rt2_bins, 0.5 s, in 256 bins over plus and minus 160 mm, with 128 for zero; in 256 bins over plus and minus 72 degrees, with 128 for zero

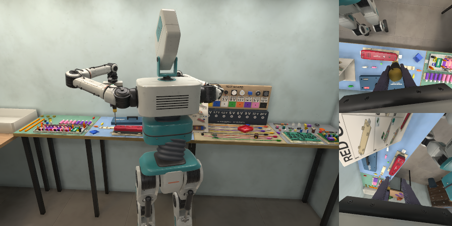R 400 18 242, 0 68 -73, -100 0 0, 44. L 435 292 222, 0 0 -100, 3 100 0, 35. Base. Camera -1049 264 712, 91 -23 -35, -24 -97 2

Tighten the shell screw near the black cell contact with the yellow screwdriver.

0 128 128 128 128 128 128 168 127 131 133 128 128 194 252 128 128 128
